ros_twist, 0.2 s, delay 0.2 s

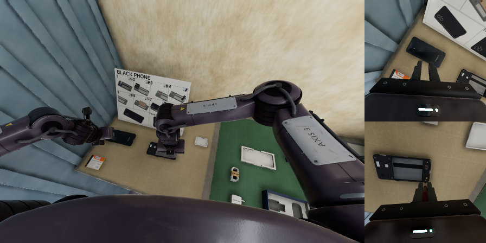R 360 75 904, 0 0 -100, 4 -100 0, 10. L 401 382 971, 44 12 -89, 26 -97 0, 17. Base. Head 5 54. Camera 126 9 1511, 58 5 -81, 9 -100 0

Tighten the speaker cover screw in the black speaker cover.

right_twist: {linear: {x: 0.006, y: -0.001, z: 0.000}, angular: {x: -0.02, y: -0.01, z: -2.09}}
right_gripper: {position: 0.000}
left_twist: {linear: {x: 0.000, y: 0.000, z: 0.000}, angular: {x: 0.00, y: 0.00, z: 0.00}}
left_gripper: {position: 0.017}
cmd_vel: {linear: {x: 0.000, y: 0.000}, angular: {z: 0.00}}
head: {pan: 0.00, tilt: 0.00}
